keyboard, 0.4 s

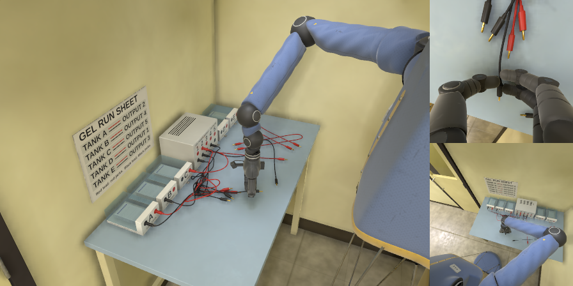R 130 991 1116, 0 100 0, 5 0 100, 1, tips 0 -14 159, 15 7 160, -15 12 160. Base. Camera 1016, -1 55 83, 100 2 0

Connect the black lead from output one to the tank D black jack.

> r11 x1 thumb 0 1 -1 middle 0 -1 0
